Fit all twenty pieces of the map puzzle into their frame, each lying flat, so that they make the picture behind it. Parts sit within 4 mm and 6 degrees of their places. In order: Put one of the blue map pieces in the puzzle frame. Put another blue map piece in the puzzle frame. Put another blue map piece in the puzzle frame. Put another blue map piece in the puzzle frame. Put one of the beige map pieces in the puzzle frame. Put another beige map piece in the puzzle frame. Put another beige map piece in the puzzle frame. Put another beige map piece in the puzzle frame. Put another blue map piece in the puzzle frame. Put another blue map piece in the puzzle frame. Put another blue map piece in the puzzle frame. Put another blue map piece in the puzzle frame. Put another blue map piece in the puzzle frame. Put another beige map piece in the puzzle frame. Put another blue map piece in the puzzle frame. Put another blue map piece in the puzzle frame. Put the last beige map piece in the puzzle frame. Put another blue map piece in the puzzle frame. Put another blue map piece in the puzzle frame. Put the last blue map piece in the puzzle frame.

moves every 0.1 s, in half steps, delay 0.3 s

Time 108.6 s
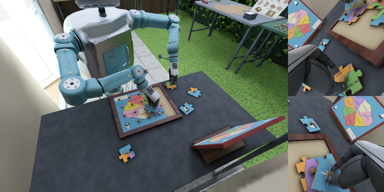C548 R518651363500600501574501433001t515533625i516556626m507544568e438594338 L553661424500600500481500598015t515475625i515432625m506457574e557597518

R566522496497562499500
R545530498498542501500
R524532498498522501500t501504499
R508524498497510499500
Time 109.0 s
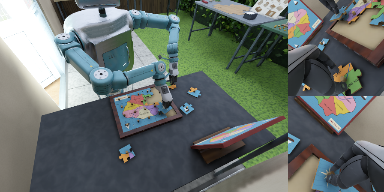C548 R535652361500600500529500404001t515533625i516556626m507544568e461597355 L553661424500600500481500598015t515475625i515432625m506457574e557597518

R502510499
hold
hold
L502502499t500494499i500503500
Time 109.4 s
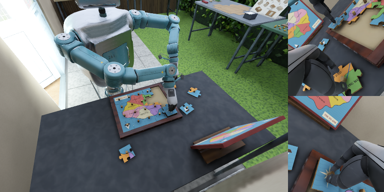C548 R541658360500600500507500400001t515533625i516556626m507544568e469600367 L553661424500600500481500598015t515475625i515432625m506457574e557597518

R501502502499502503500 L502506499
R502504504 L502510499t500494500i500504501
R502506504499502503500 L500512500i500504500
R500510500 L500510500t500497500i500505500
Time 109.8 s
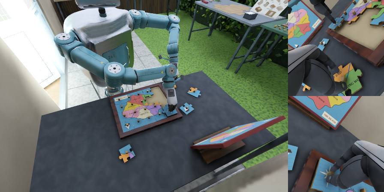C548 R541658360499600499507499400001t515533625i516556626m507544568e470600368 L553662423500600500481500598011t515471624i515433625m506457574e557597518

R500512500 L500510500t500496500i500506500
R500512500 L500508500t500495500i500505500
R502510499500502500500 L500506500i501506500
R502508499 Lt500499500i500503500
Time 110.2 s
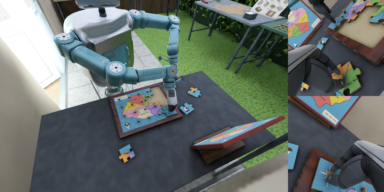C548 R542660361498600499506499400001t516533625i516556626m507544568e470601370 L553664423500600500481500598004t515467624i515439626m506457574e557598517

Lt501496498i501505498m500500499
Lm500500497
Lt501493498i501506498
Lt500494499m500500497
